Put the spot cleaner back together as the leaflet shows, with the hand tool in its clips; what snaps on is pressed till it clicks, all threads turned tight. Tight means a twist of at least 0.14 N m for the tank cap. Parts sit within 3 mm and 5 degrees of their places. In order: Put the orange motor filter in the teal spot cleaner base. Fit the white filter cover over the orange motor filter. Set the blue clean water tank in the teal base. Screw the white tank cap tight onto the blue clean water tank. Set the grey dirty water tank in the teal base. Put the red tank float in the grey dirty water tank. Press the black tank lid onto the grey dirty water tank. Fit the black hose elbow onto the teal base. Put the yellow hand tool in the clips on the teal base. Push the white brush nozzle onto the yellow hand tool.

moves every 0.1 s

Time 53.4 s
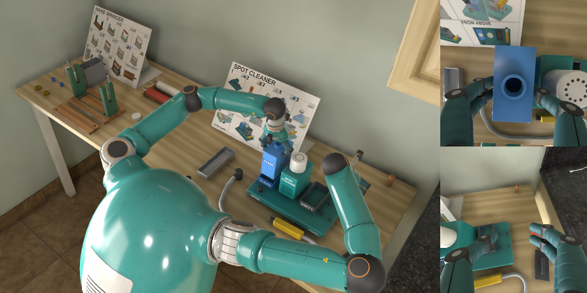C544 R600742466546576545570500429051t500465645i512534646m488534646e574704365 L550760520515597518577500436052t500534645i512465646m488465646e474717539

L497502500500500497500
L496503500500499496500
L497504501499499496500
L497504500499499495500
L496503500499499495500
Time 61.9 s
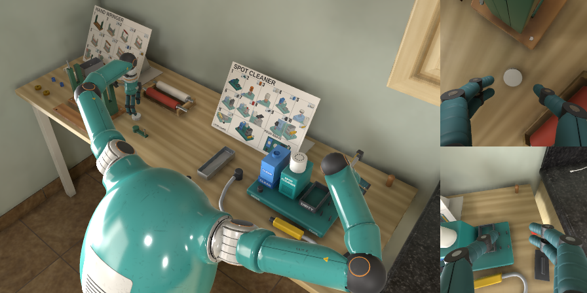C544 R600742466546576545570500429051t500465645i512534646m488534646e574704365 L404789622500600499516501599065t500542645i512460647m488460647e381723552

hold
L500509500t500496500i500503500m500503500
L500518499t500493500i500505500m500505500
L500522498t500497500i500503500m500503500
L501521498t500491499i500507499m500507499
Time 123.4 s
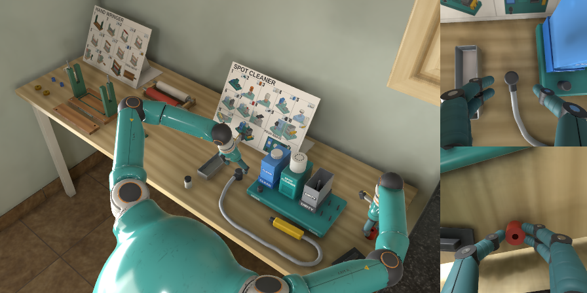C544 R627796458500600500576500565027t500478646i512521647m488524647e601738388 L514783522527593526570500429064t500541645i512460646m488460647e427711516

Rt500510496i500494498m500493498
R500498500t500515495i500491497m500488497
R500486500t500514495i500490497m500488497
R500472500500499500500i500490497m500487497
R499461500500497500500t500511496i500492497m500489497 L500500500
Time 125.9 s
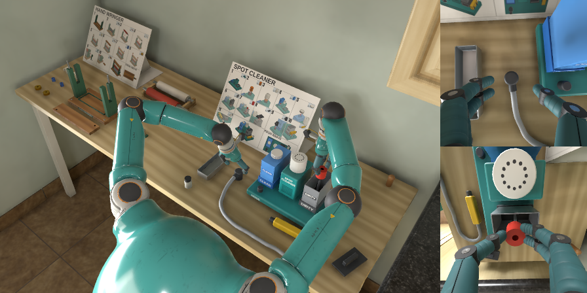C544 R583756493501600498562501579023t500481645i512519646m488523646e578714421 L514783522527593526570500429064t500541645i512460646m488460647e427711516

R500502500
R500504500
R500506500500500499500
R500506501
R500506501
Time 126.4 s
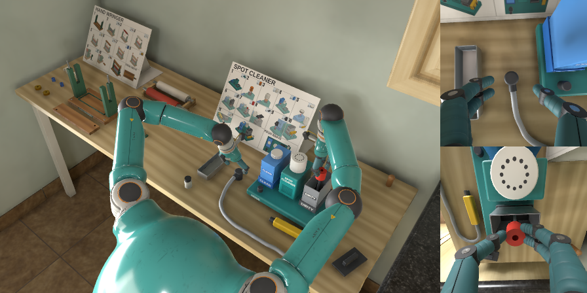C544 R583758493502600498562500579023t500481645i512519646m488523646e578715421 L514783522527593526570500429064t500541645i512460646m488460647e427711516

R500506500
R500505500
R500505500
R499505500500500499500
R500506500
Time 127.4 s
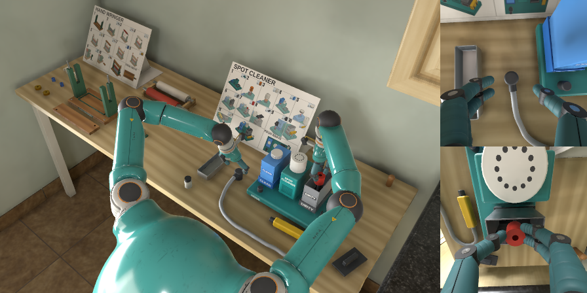C544 R583765493503600499562499579023t500481645i512519646m488523646e580718421 L514783522527593526570500429064t500541645i512460646m488460647e427711516

R500505500
R501505500
R501505500
R500506500
R500506500
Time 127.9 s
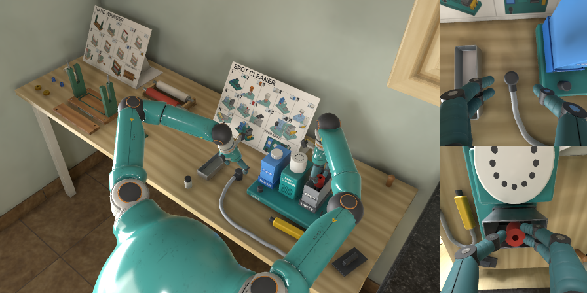C544 R583768493503600498562499579023t500481645i512519646m488523646e580720420 L514783522527593526570500429064t500541645i512460646m488460647e427711516

R500506500
R500505500
R500505500
R500505500
R499506500
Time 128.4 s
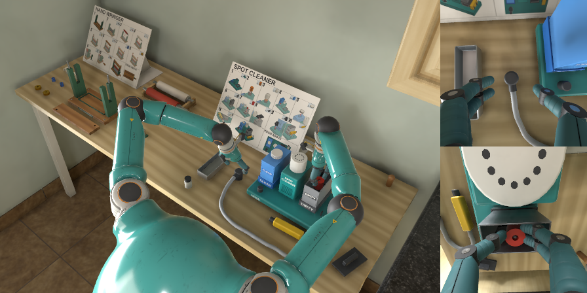C544 R583771493503600498562499579023t500481645i512519646m488523646e581721420 L514783522527593526570500429064t500541645i512460646m488460647e427711516

R499506500
R500506500
R500505500
R500505500
R500505500
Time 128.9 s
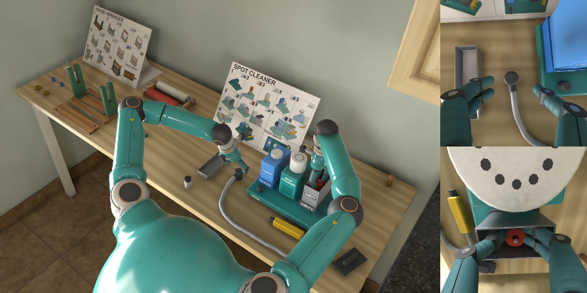C544 R583774493503600499562499579023t500481645i512519646m488523646e581723420 L514783522527593526570500429064t500541645i512460646m488460647e427711516

Rt500508498m500490497
hold
hold
R500500500t500505499i500497500m500495499
R500501500t500500499i500501500m500501500
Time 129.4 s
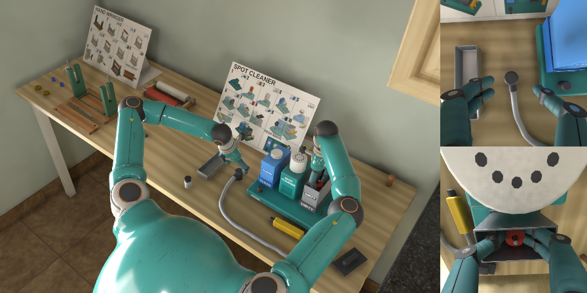C544 R583775493503600499562499579024t500480646i512519646m488523646e581723420 L514783522527593526570500429064t500541645i512460646m488460647e427711516

Rt500499499i500502500m500502500
Rt500498500i500503500m500503500
Rt500497500i500504500m500504500
R500499501t500497500i500504500
R500493501m500501500
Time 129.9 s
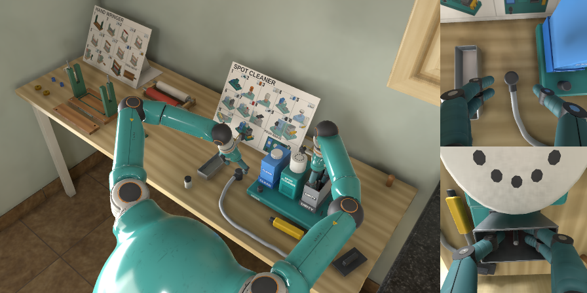C544 R583775493503600499562499579030t500477645i512522646m488526646e581723420 L514783522527593526570500429064t500541645i512460646m488460647e427711516

R499486500i500503500m500498500
R499479500m500498500
R499474500t500498500
R499470500
R499470499500501501500t500498500m500501500
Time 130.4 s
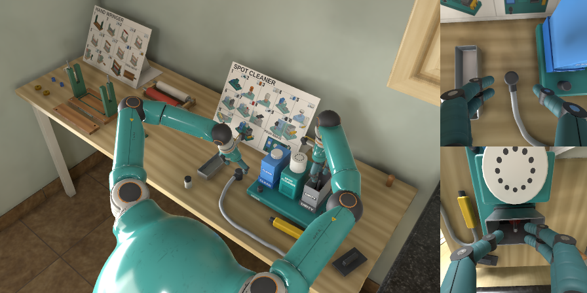C544 R582763494503600499562499579034t500474645i512526646m488526646e579717421 L514783522527593526570500429064t500541645i512460646m488460647e427711516

R500475497500508501500
R502482493501515501500t500499500i500501500
R505492484502521501500
R507499475503525500500
R509506470503526500500
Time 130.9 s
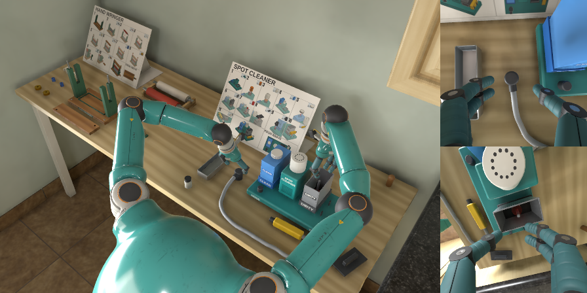C544 R584755487502600501583498556037t500473645i512526646m488526646e585714414 L514783522527593526570500429064t500541645i512460646m488460647e427711516

R509510467504527501500
R509514465504527501500
R510515463503527500500
R510515463503527500500
R510516463503527500500
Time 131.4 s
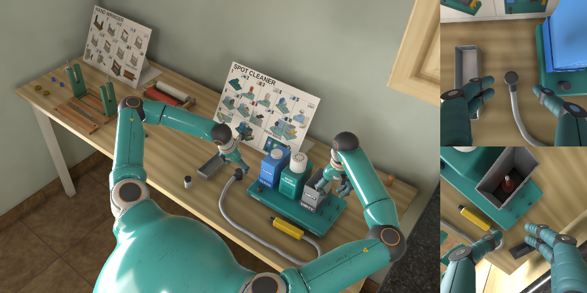C544 R589762467504600507600496508037t500473645i512526646m488527646e599718391 L514783522527593526570500429064t500541645i512460646m488460647e427711516

R510517463503527500500
R510516464503527501500
R510516463503528501500
R509516464503527500500
R509517465504527500500
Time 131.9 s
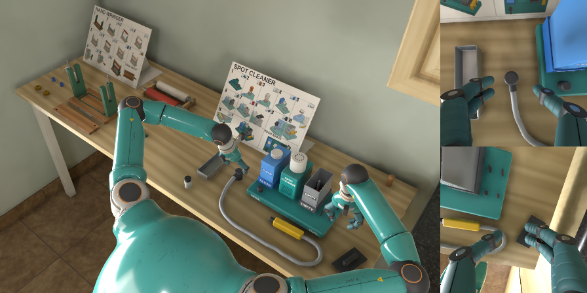C544 R594770449507599510592497462037t500473645i512526646m488527646e604720368 L514783522527593526570500429064t500541645i512460646m488460647e427711516

R509518467504527500500
R508520471503526500500
R507522476502525499500
R504521484501521499500
R502518493501515499500
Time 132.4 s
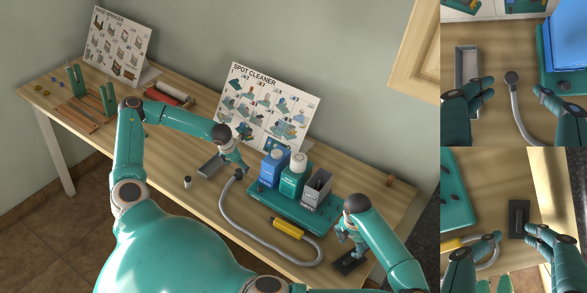C544 R598781433514598511563500422037t500473645i512526646m488527646e604721353 L514783522527593526570500429064t500541645i512460646m488460647e427711516

R501511498501508499500
hold
hold
hold
R506508500t500501500m500499500
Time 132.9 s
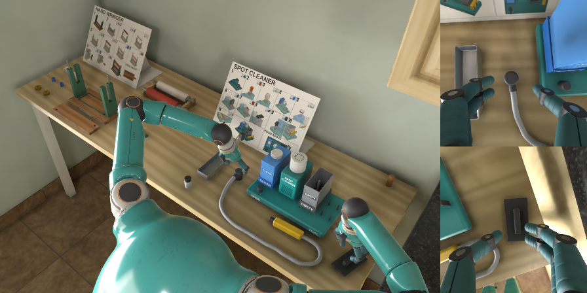C544 R599785432516598511555501416037t500473645i512526646m488527646e604722352 L514783522527593526570500429064t500541645i512460646m488460647e427711516

R511517500499498500500t500506498i500496499m500496499
R510522501t500502500i500499500m500499500e501505501
R507523501500499500500t500507498i500495499m500495499
R504519501t500499501i500500501m500500501
R503514501t500505499i500495499m500495499
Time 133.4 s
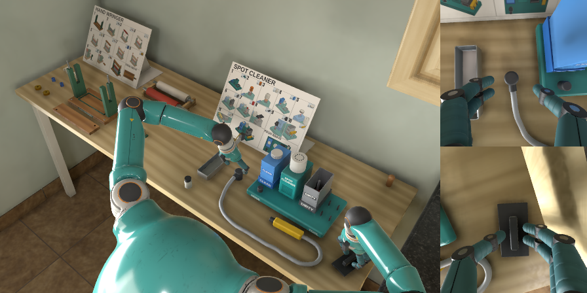C544 R603795432515598510557500418028t500478644i512523646m488523646e605726353 L514783522527593526570500429064t500541645i512460646m488460647e427711516

R501507501t500497502i500501501m500501501
hold
Rt500496501
hold
R500500500
R500502500
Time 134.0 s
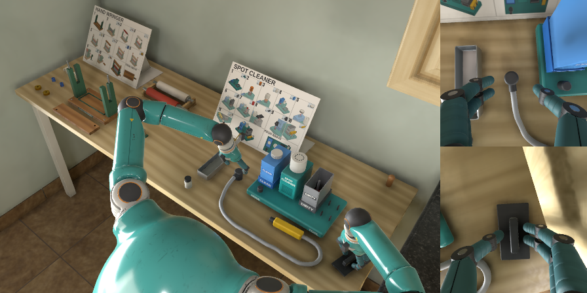C544 R603797433515598511557500418032t500475645i512524647m488524647e605727353 L514783522527593526570500429064t500541645i512460646m488460647e427711516

R500503500
R500503500
R500504500
R500500500
hold
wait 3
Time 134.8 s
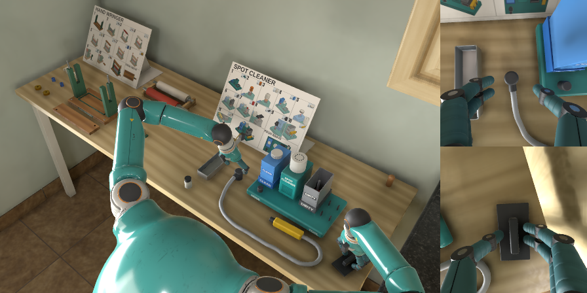C544 R603797433515598510557500418032t500475645i512524647m488524647e605727354 L514783522527593526570500429064t500541645i512460646m488460647e427711516

Rm500501500
Rt500505500i500495500m500495500
hold
Ri500495500
Rt500505500i500495500m500495500
Rt500505500i500495500m500495500
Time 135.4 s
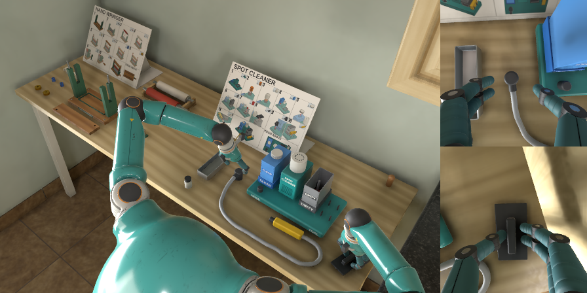C544 R603797432515598510557500418021t500481645i512518647m488519647e605727353 L514783522527593526570500429064t500541645i512460646m488460647e427711516

Ri500495500m500495500
Rt500499500i500495500m500495500
Ri500495500m500495500
Ri500495500m500495500
Ri500495500m500495500
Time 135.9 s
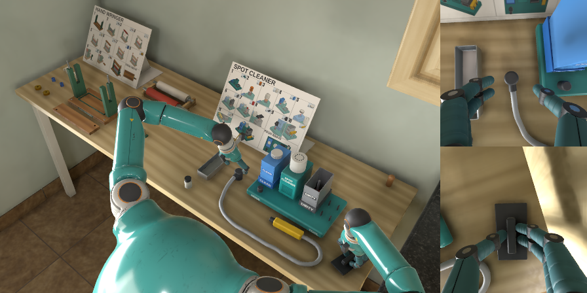C544 R603797432515598510557500418014t500480646i512511647m488513647e605727353 L514783522527593526570500429064t500541645i512460646m488460647e427711516

Ri500495500m500495500
Ri500494500m500495500
Ri500500499m500495500
Ri500501499m500494500
Rt500511496i500492496m500494497
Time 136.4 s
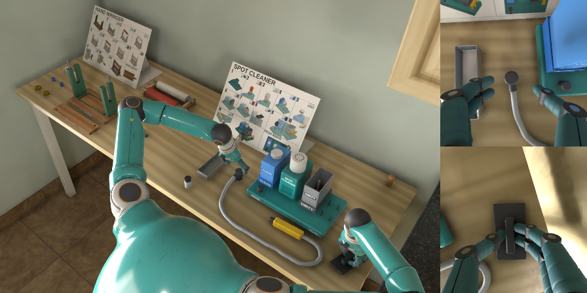C544 R603797432515598510557500418012t500479646i512509646m488508647e605727353 L514783522527593526570500429064t500541645i512460646m488460647e427711516

Rt500523490i500482492m500486492
Rt500532483i500475488m500478487
hold
R500494500500499500500i500477488
R500481501500498500500
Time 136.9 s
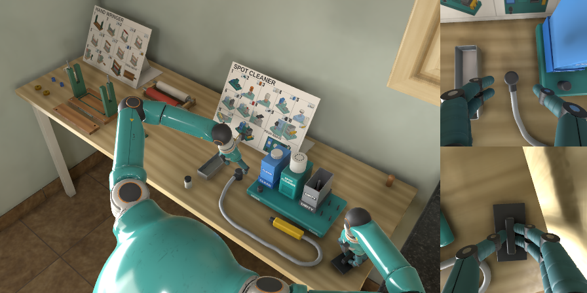C544 R603796433515598511557500418008t500482645i512507646m488507646e605727353 L514783522527593526570500429064t500541645i512460646m488460647e427711516

R499468505500497500500i500476487
R496459513500496501500
R494457523500495501500
R491461532500494500500
R489467539500495500500
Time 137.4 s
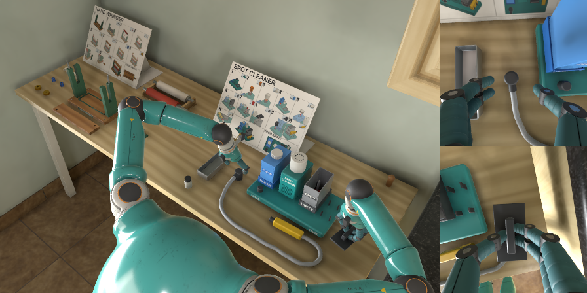C544 R601776442514598512564500423008t500482645i512507646m488507646e605722361 L514783522527593526570500429064t500541645i512460646m488460647e427711516

R489472544500495500500
R488476545500495500500e493493547
R487477546500495500500e490492546
R486478546501495500500e487492545
R484480546501495500500
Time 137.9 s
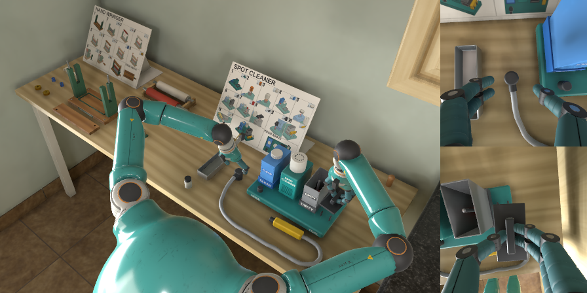C544 R593761470512598514572501430008t500482645i512507646m488507646e600718387 L514783522527593526570500429064t500541645i512460646m488460647e427711516

R480482544501495499500
R475488540500496499500
R473494535500496500500
R477502524501496500500
R484506514501497500500
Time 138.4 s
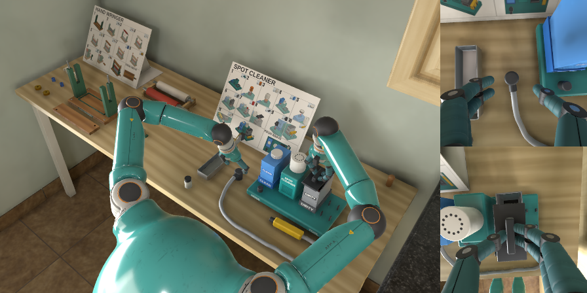C544 R580758488511598515577501436008t500482645i512507646m488507646e590716408 L514783522527593526570500429064t500541645i512460646m488460647e427711516

R493505505
R499502501
Rt500528485i500476486
hold
hold
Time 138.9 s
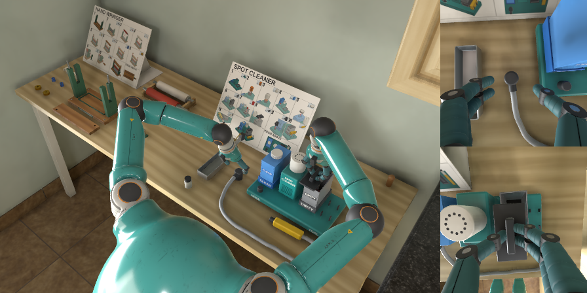C544 R579759489511598515577501437008t500482645i512507646m488507646e589716409 L514783522527593526570500429064t500541645i512460646m488460647e427711516

R502501502
R504502503500500499500
R505502503
R504501502
R504501502500500499500
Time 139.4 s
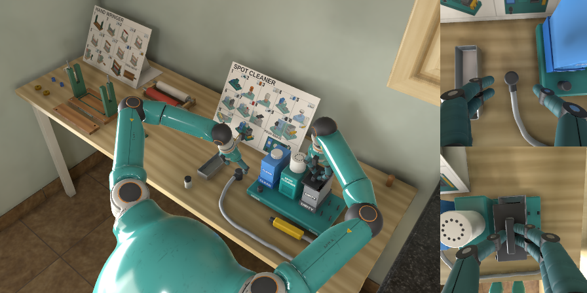C544 R582759490512598515577500437008t500482645i512507646m488507646e589717410 L514783522527593526570500429064t500541645i512460646m488460647e427711516

R504502503
R504502503
R504502503500500499500
R504502502
R504501502500500499500
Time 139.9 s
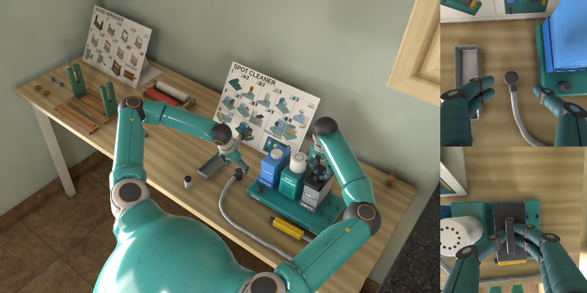C544 R584761492513598515577499436008t500482645i512507646m488507646e588717411 L514783522527593526570500429064t500541645i512460646m488460647e427711516

R505502503
R504503503
R502504502
R501505501500500499500
R500505500
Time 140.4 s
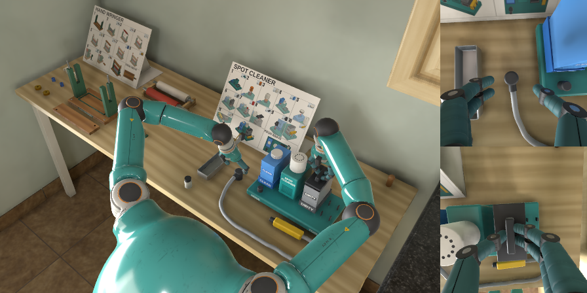C544 R585763493515598514577498436008t500482645i512507646m488507646e588718411 L514783522527593526570500429064t500541645i512460646m488460647e427711516

R500505500
R500505500
R500504500
R500503500
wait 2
R500500500
hold
Ri500475486
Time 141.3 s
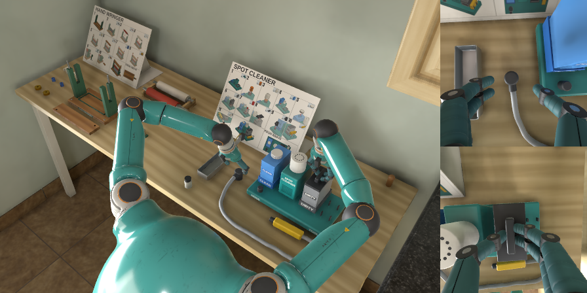C544 R585764493515598515577498436007t500482645i512507646m488507646e588719411 L514783522527593526570500429064t500541645i512460646m488460647e427711516

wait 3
R500502500
R500505500
R500507500
R500510500
R500513500
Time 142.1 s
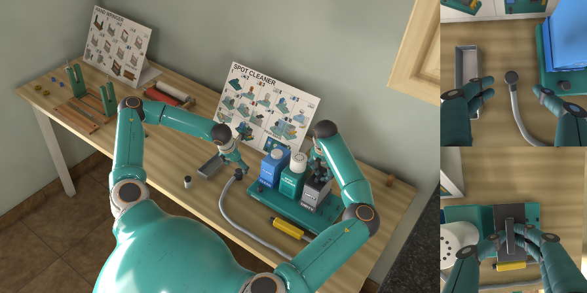C544 R585764493515598515577498436007t500482645i512507646m488507646e588719411 L514783522527593526570500429064t500541645i512460646m488460647e427711516

R501515500
R501516500t500529485i500477488
hold
hold
R501509500t500515494i500488495m500489496 Lt500495500i500505500m500505500
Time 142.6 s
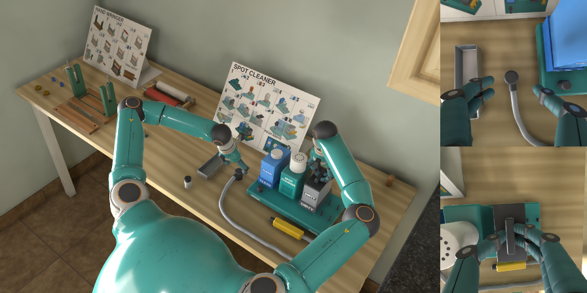C544 R585764493515598515577498436007t500482644i512507646m488507645e588719411 L514783522527593526570500429064t500541645i512460646m488460647e427711516

R501503499t500499500i500499500m500499500
R501502499t500498500i500501500m500501500 Lt500495500i500505500m500505500
Rt500498500i500503500m500503500 Lt500499500i500501500m500501500
Rt500498500i500504500m500504500 Lt500492499i500506499m500506499
R501501500t500496500i500510500m500511501 Lt500498500i500503500m500503500
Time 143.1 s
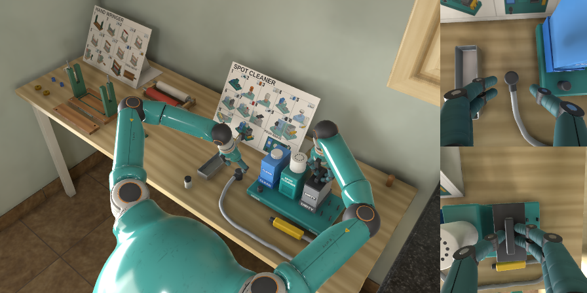C544 R585764492515598515577498436013t500479645i512509646m488508645e588719411 L514783522527593526570500429053t500536645i512465646m488465647e427711516

R500495499t500494500i500511500m500514501 Lt500491499i500507499m500507499
R499487499t500494501m500515502 Lt500501501i500500501m500500501
R498478499t500499501m500507501 Lm500499500
R498474498500501501500t500503500m500501500
R496475496499507501500t500505500m500498500 Lt500502500i500499500
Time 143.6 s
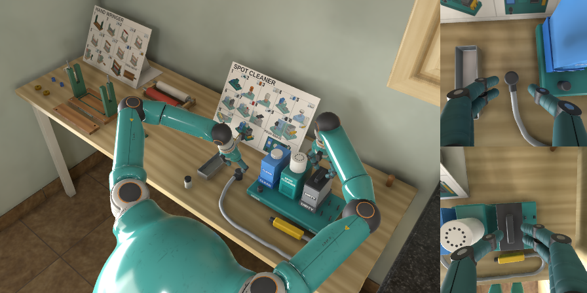C544 R585756492514598514577498436030t500474646i512520646m488522647e587715411 L514783522527593526570500429048t500533646i512468647m488468646e427711516

R492480495499513501500t500504500
R483487490499519501500
R474493484499523502500
R468498480499524502500e500487495
R466502478499524502500e501486492
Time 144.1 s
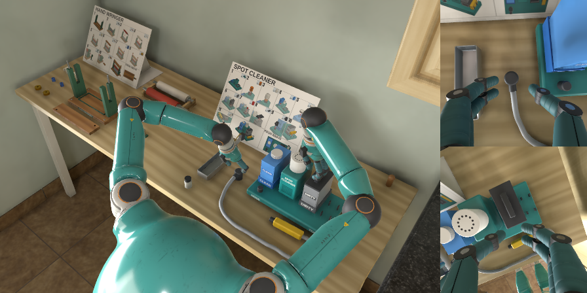C544 R572750483515599507545499411025t500478645i512520646m488520646e586709411 L514783522527593526570500429049t500534646i512467647m488467646e427711516

R465505477500525502500e500486494
R466510477500526503500e501492495
R469514479500526503500e501498498
R473518483499525503500e501503500
R478524486500525503500
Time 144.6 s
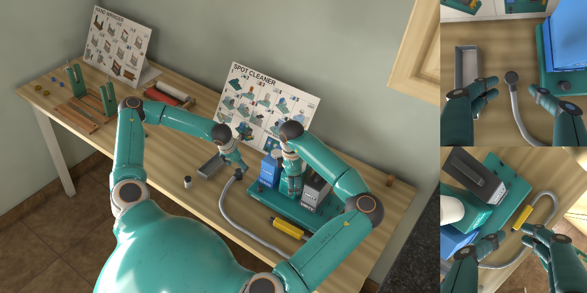C544 R556756473513599500504500400025t500478645i512520646m488520646e586706409 L514783522527593526570500429049t500534646i512467647m488467646e427711516

R483528489500525503500
R488533491500525503500
R491537494501525503500
R495539498501524502500
R498540499501523502500
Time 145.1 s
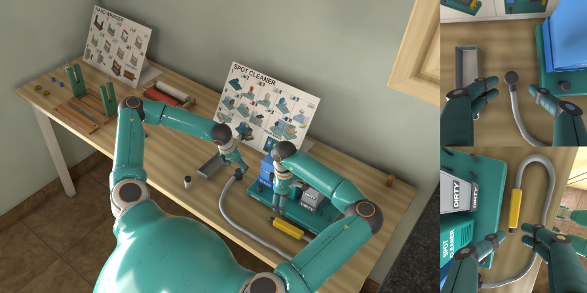C544 R549777468506600496454499411025t500478645i512520646m488520646e588714410 L514783522527593526570500429049t500534646i512467647m488467646e427711516

R500534500501518502500
R501526500501513501500
R501513500501507500500
R500504500
R500500500
hold
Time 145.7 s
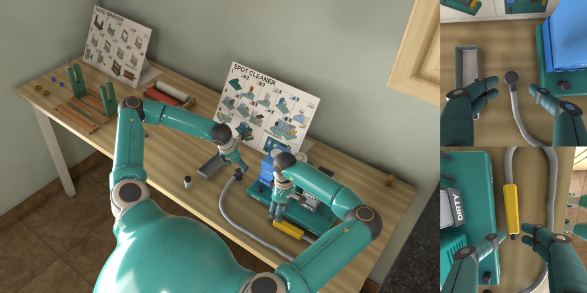C544 R549786468504600497440500420025t500478645i512520646m488520646e590720410 L514783522527593526570500429049t500534646i512467647m488467646e427711516

hold
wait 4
R501508500499499500500t500494500i500507500m500507500
R502517500499497499500
R502521500 L500501501
R502520500500499499500
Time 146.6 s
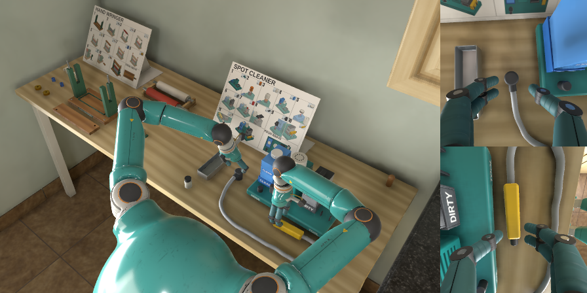C544 R550791468505600496442500418036t500473646i512526646m488526646e590723410 L514783522527593526570500429049t500534646i512467647m488467646e427711516

R501517499500499500500t500499500
R501514499
R500508500
hold
hold
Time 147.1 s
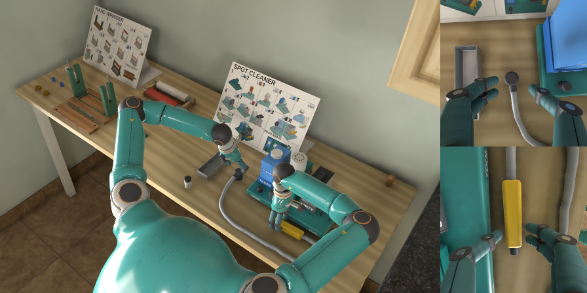C544 R550797468505600496443500418038t500472646i512527646m488527646e590727410 L514783522527593526570500429049t500534646i512467647m488467646e427711516

hold
Rt500505500i500496500m500495500 L500506501500495500500
L501512503500491500500
Rt500505500i500496500 L502514503500491500500
Rt500505500i500496500m500495500 L502513503500492500500
